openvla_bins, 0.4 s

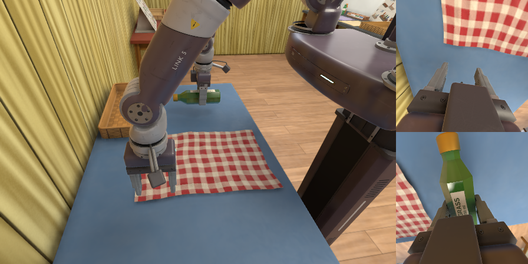R 14 -141 872, -4 78 63, -10 -63 77, 59. L -96 124 484, -3 78 63, 99 -5 11, 65. Base. Camera 509, 3 -78 -63

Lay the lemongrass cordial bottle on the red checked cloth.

125 153 96 130 84 91 133 128 128 128 128 128 128 178 128 128 128
